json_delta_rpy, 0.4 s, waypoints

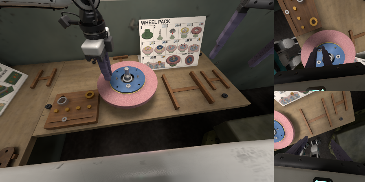R 370 -320 301, 0 0 -100, -45 -89 0, 96. L 458 88 177, -1 1 -100, 99 -14 -1, 20. Base. Head -5 54. Camera 143 -7 481, 58 -6 -81, -9 -100 0

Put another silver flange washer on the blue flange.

{"right": {"position": {"x": 0.0, "y": 0.3, "z": 0.3}, "rotation": {"roll": 0.1, "pitch": 0.0, "yaw": 0.0}}, "left": {"position": {"x": 23.0, "y": -28.5, "z": -18.6}, "rotation": {"roll": -0.1, "pitch": -0.7, "yaw": 0.8}, "grip": 0.00}, "head": {"pan": -0.1, "tilt": 0.0}}
